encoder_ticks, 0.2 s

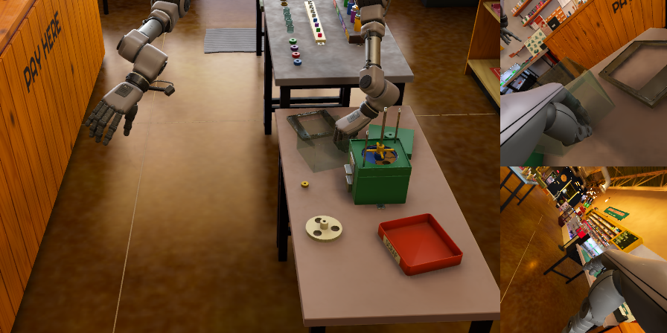R joints 25 6 67 156 37 -161, 685 -274 284, 31 -29 -90, 92 -15 37, 96, tips 15 -12 123, 26 105 124, 5 106 125, -16 106 122, -40 102 103. L joints -16 17 72 66 -55 -101, 215 299 26, 0 -2 -100, -38 93 -2, 1, tips 15 -39 124, 21 -56 126, 5 -54 125, -11 -51 122, -29 -51 110. Torso joints 672. Base. Camera 1967 384 1179, -79 -18 -58, -22 98 -1
2332,2111,2807,3822,2468,218,96,15,-12,123,26,105,124,5,106,125,-16,106,122,-40,102,103,1866,2247,2864,2802,1419,898,1,15,-39,124,21,-56,126,5,-54,125,-11,-51,122,-29,-51,110,672,0,0,2048

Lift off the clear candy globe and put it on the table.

2332,2111,2807,3822,2468,218,96,15,-12,123,26,105,124,5,106,125,-16,106,122,-40,102,103,1866,2247,2863,2804,1419,897,8,15,-35,124,21,-61,126,5,-59,125,-11,-56,122,-30,-56,110,672,0,0,2048
